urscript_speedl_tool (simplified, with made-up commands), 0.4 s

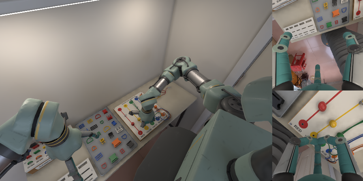R 57 719 392, 0 100 0, 48 0 88, 0, tips 0 -5 133, 7 4 134, -6 4 134. L -207 467 135, 0 100 0, 62 0 78, 142, tips 0 82 147, 71 -41 147, -71 -41 147. Base. Camera 1537, 0 73 69, 100 1 0

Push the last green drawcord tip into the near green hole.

right: speedl(in_tool([-0.033, 0.040, 0.025, 0.00, -0.01, 0.00]), a=5)
right: rq_move(255)
right: set_thumb([0.000, 0.000, 0.000])
right: set_index([0.000, 0.000, 0.000])
right: set_middle([0.000, 0.000, 0.000])
left: speedl(in_tool([0.000, 0.000, 0.000, 0.00, 0.00, 0.00]), a=5)
left: rq_move(0)
left: set_thumb([0.000, 0.000, 0.000])
left: set_index([0.000, 0.000, 0.000])
left: set_middle([0.000, 0.000, 0.000])
set_base([0.000, 0.000, 0.000])
